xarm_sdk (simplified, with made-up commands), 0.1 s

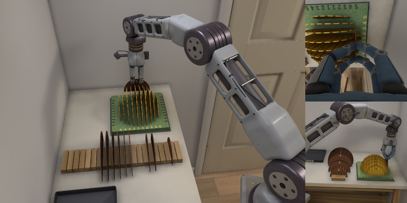R 867 -455 120, 1 4 -100, 34 -94 -4, 0, tips 18 -7 146, 18 6 146, -18 6 146, -18 -7 146. Base. Camera 566 536 854, 17 -75 -64, -97 -23 0
arm.set_servo_cartesian([866.7, -454.9, 120.1, -177.9, -1.1, 20.0])
arm.set_gripper_position(0)
arm.move_thumb(18.1, -6.6, 145.8)
arm.move_index(18.4, 6.2, 145.8)
arm.move_middle(-18.4, 6.0, 145.8)
arm.move_ring(-18.4, -6.8, 146.0)
base.move(0.0, 0.0, 0.0)

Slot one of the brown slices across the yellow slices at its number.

arm.set_servo_cartesian([867.2, -454.8, 106.4, -177.9, -1.1, 20.0])
arm.move_thumb(18.1, 3.3, 140.9)
arm.move_index(18.4, -9.0, 138.1)
arm.move_middle(-18.4, -8.1, 138.8)
arm.move_ring(-18.4, 8.2, 138.8)
base.move(0.1, 0.0, 0.0)
